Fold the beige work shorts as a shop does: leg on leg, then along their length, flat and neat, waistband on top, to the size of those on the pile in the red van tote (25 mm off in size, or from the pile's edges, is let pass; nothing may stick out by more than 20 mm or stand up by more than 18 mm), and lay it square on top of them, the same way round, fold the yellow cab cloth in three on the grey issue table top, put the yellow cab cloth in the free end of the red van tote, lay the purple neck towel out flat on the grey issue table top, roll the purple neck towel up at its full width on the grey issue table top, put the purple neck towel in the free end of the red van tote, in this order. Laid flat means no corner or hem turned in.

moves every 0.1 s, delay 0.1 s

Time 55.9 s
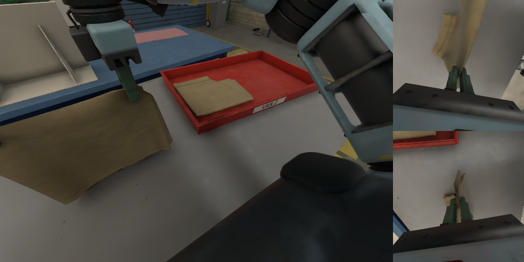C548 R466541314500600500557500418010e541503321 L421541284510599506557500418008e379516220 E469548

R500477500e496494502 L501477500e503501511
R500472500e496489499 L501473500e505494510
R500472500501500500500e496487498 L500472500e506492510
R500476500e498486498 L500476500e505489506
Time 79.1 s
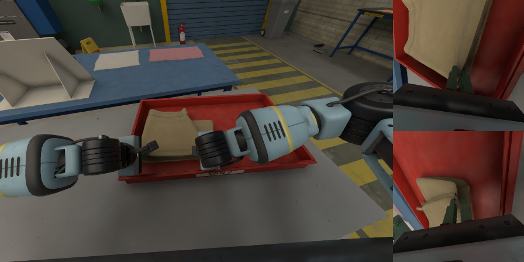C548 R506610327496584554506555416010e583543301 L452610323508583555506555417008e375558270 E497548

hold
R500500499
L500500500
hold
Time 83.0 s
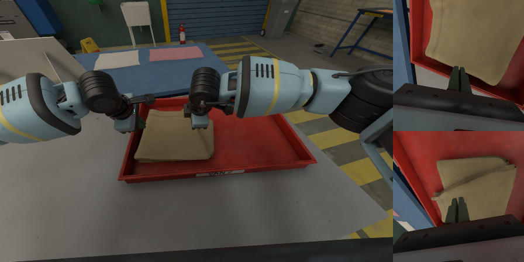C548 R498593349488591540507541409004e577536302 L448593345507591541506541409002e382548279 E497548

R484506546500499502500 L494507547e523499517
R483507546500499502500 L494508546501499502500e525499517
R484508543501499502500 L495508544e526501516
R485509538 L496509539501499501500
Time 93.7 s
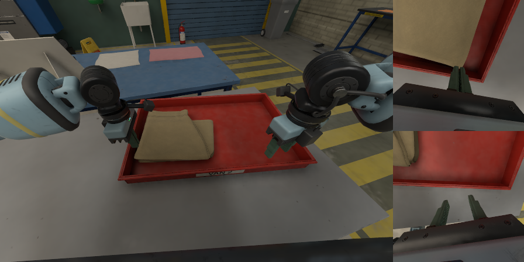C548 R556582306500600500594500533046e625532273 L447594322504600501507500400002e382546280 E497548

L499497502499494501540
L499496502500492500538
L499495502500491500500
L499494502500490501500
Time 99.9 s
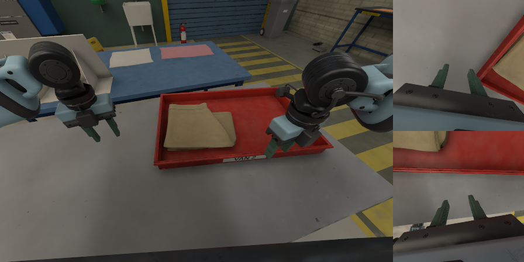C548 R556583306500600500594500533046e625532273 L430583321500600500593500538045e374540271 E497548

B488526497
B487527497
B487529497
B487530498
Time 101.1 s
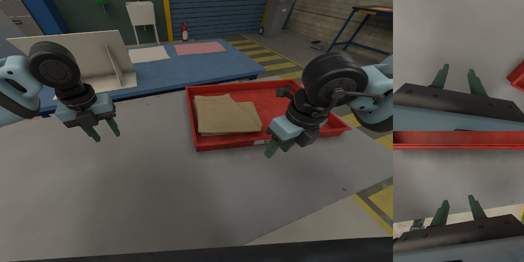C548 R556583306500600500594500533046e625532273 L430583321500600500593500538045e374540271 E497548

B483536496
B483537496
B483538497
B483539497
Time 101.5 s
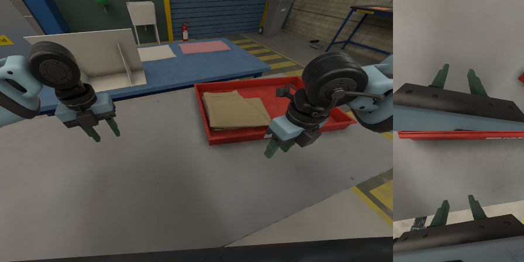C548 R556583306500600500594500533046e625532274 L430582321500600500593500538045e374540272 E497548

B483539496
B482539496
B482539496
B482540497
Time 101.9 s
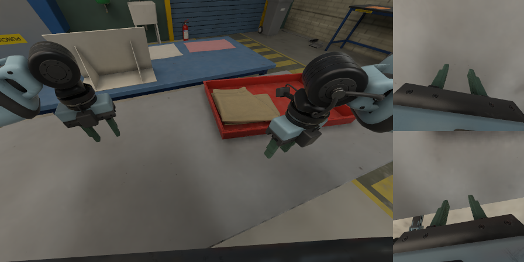C548 R556583306500600500594500533046e625532273 L430583321500600500593500538045e374540271 E497548

B482541496
B482541496
B481541496
B481541496
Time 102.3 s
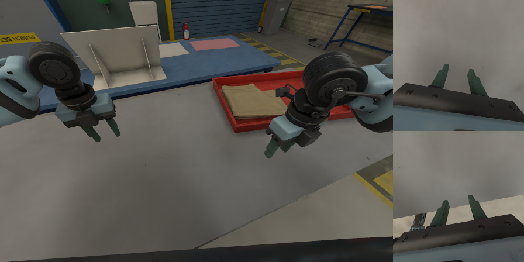C548 R556582306500600500594500533046e625532274 L430583321500600500593500538045e374540271 E497548

B481541496
B481542496
B481542496
B481542496
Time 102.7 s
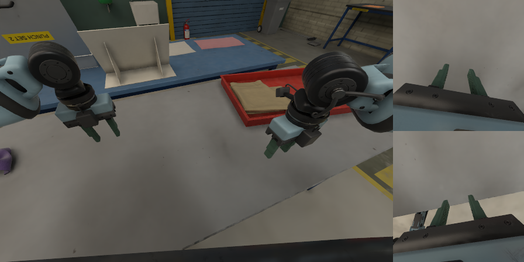C548 R556583306500600500594500533046e625532274 L430583321500600500593500538045e374540271 E497548

B481542496
B481542496
B481543496
B481543496
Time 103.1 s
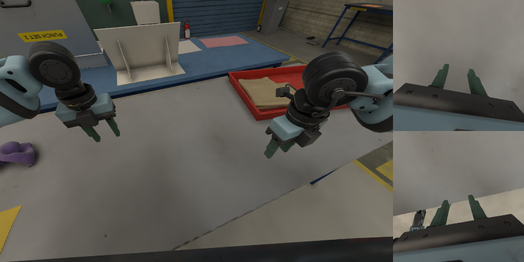C548 R556583306500600500594500533046e625532274 L430583321500600500593500538045e374540271 E497548

B481542496
B481542496
R501500500 B481542496
B481541496
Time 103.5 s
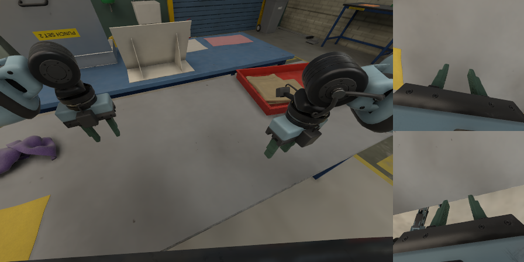C548 R556583306500600500594500533046e625532274 L430583321500600500593500538045e374540272 E497548

B481541497
B481541497
B482541496
B482541496
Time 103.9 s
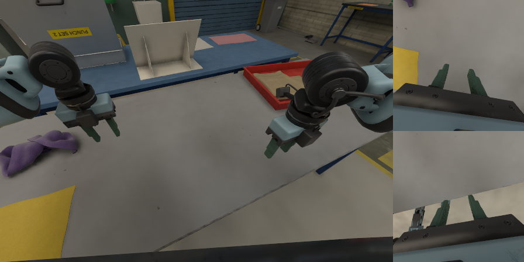C548 R556582306500600500594500533046e625532273 L430583321500600500593500538045e374540272 E497548

B482541496
B482540496
B482539496
B482539496
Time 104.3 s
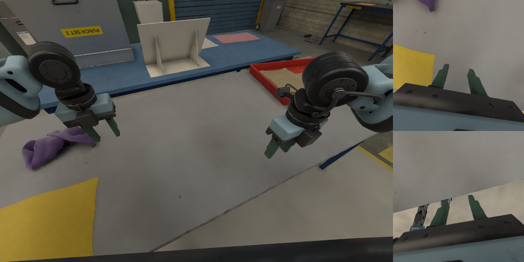C548 R556582306500600500594500533046e626532273 L430583321500600500593500538045e374540272 E497548

B482539497
B483538497
B483537497
B484537496
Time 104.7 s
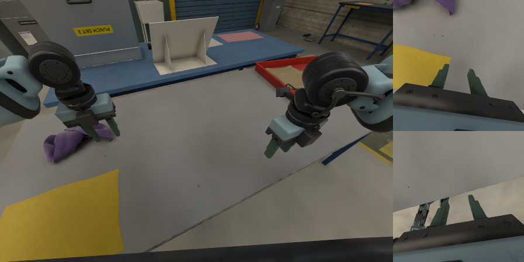C548 R556582306500600500594500533046e626532274 L430583321500600500593500538045e374540272 E497548

B484537496
B484536496
B484535497
B484534497
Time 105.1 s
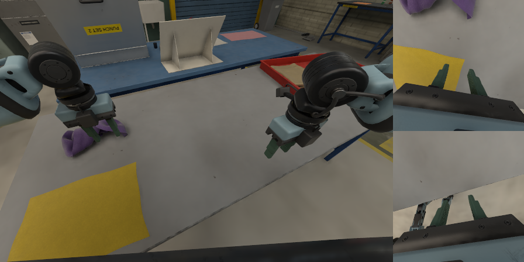C548 R556582306500600500594500533046e626532273 L430583321500600500593500538045e374540271 E497548

B485533497
B485532497
B486532497
B486531497
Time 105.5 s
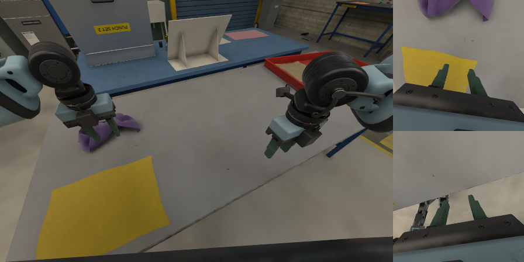C548 R556582306500600500594500533046e625532273 L430583321500600500593500538045e374540272 E497548

B486531497
B486530497
B487528497
B488527498
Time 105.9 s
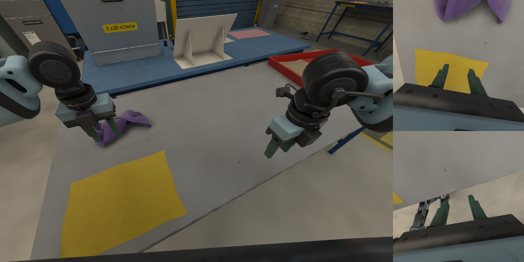C548 R556582306500600500594500533046e625532274 L430583321500600500593500538045e374540272 E497548

B488526498
B489526498
B489525497
B489524497
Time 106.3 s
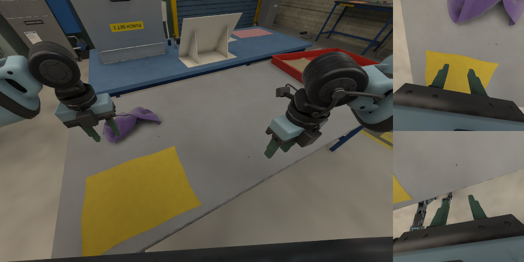C548 R556582306500600500594500533046e625532274 L430583321500600500593500538045e374540272 E497548

B490522498
B490521498
B491520498
B491519498
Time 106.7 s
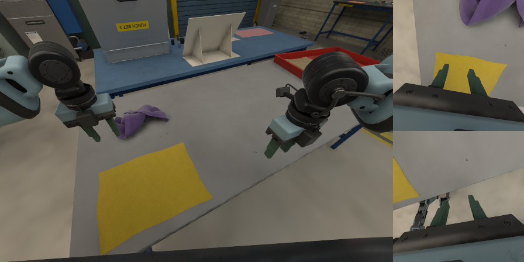C548 R556582306500600500594500533046e625532273 L430583321500600500593500538045e374540272 E497548

B492518499
B492517499
B493516499
B493515498
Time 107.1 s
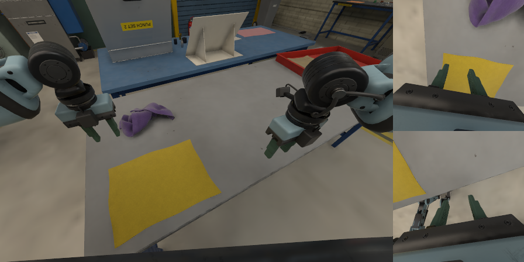C548 R556582306500600500594500533046e625532274 L430583321500600500593500538045e374540272 E497548

B494514498
B495512499
B495511499
B495510499
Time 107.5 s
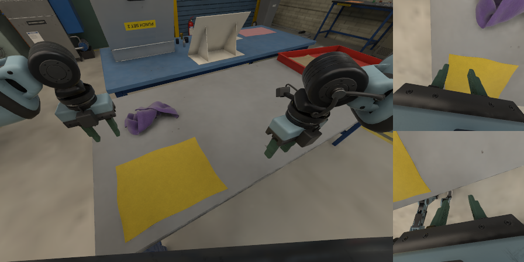C548 R556582306500600500594500533046e626532274 L430583321500600500593500538045e374540272 E497548

B496509499
B497507500
B497506500
B498505499
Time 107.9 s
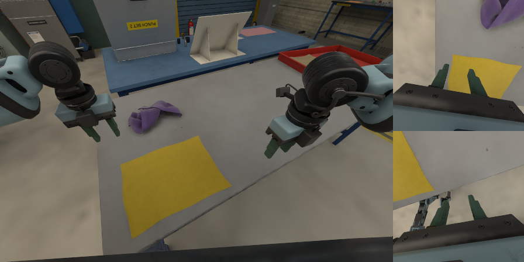C548 R556582306500600500594500533046e626532274 L430583321500600500593500538045e374540272 E497548

B498504499
hold
B499501500
hold
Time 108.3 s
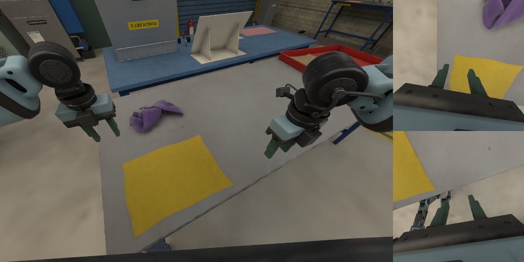C548 R556582306500600500594500533046e626532274 L430583321500600500593500538045e374540272 E497548

hold
R499500500
R493501497 L502502501
R486502495 L504504502501499500500
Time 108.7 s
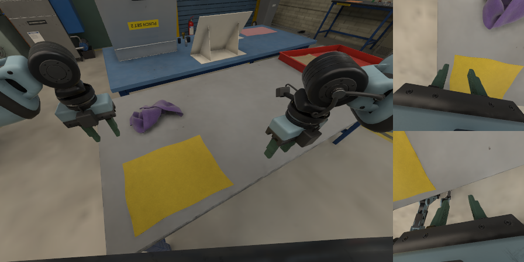C548 R555582306500600500594500533046e625532274 L430583321500600500593500538045e374540272 E497548

R480503493499499500500 L506505502
R476504491 L507506502501499501500
R472506489499499499500 L508508503
R470507489499499499500 L509509503502499501500
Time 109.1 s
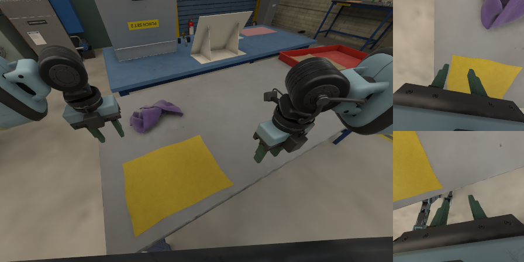C548 R546584303500600499594500534046e621532279 L433585322499600502592500539045e375541273 E497548

R468507488499499500500e475497520 L510509503
R466508487499498500500e470497521 L511510504502499500500
R464509486499498500500e466501522 L511510504502498501500
R462510486498499500500e465502521 L511512503
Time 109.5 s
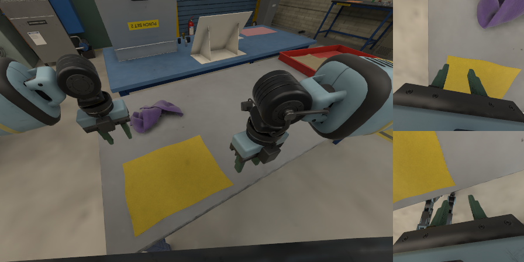C548 R532587298502600498593499536046e609531288 L437589324498600504591500541045e377542276 E497548

R462510486498499500500 L512512503502499501500
R462512486499498500500 L512513504502499501500
R462514485499498500500 L512515503502499500500
R461513486499499500500 L511512503
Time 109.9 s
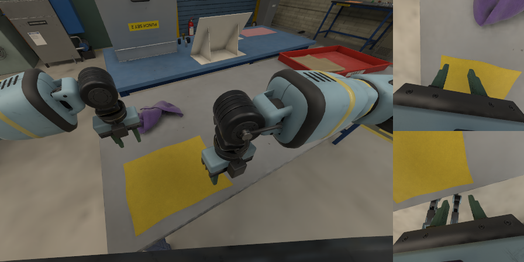C548 R515594292502600496592500538046e593534298 L442596326496600506591501542045e381545279 E497548

R462514486499499500500e459507512 L512513502501500500500
R463515486499498500500e458505509 L512514503
R465514487 L511514502
R467514488500499500500 L511511503501500500500
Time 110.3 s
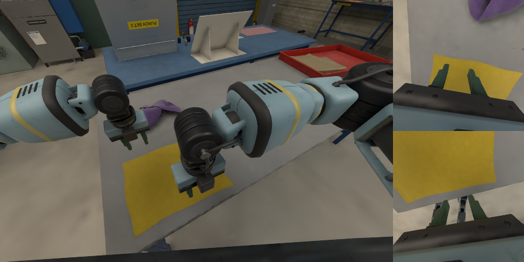C548 R499598286503600494592500540046e575536303 L447600326497600508590500543045e384548281 E497548

R469517488499499500500 L510514501
R471515489499498500500 L510512502
R474514490 L508512502
R477512491 L508511501501500500500
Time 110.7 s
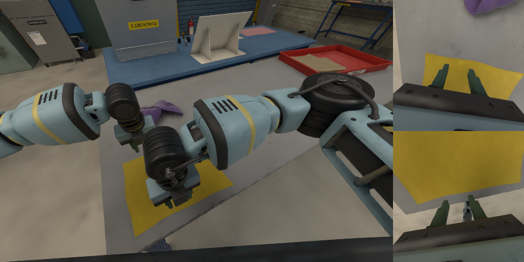C548 R486605281504600493591500542046e559540304 L452606327496600508590500543045e388551283 E497548

R480511492 L507509501
R484509494500499500500 L505507501
R491505497
L501501500
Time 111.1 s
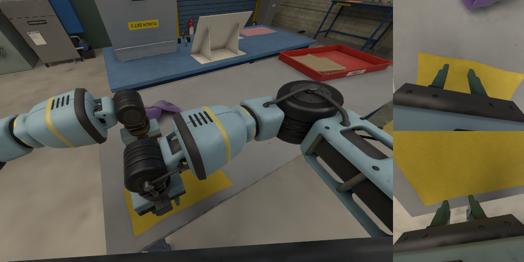C548 R478609278504600493590499543046e550544303 L454610328496600509590500543045e390553285 E497548

hold
hold
R500504501 L500504500
R501508501 L499508500e500500500
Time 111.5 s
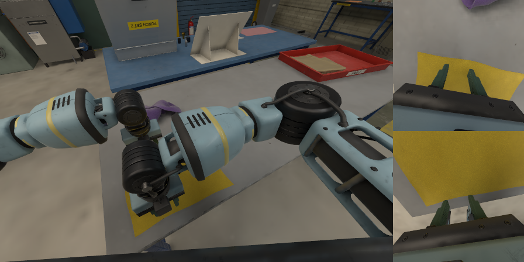C548 R477610279504600493590500543046e549544303 L454610328496600509590500543045e390553285 E497548

R501512501 L499512499
R501513502 L499513500
R500514502 L499515500
R500514502 L499514500
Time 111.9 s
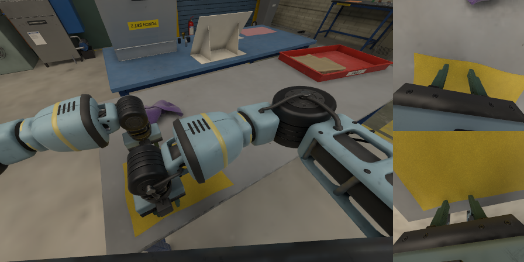C548 R478615279504600493590500543046e549546303 L454615328496600509590500543045e390554284 E497548

R501512501 L499512500
R501509501 L499510500
R500505501
R500503501 L500503499
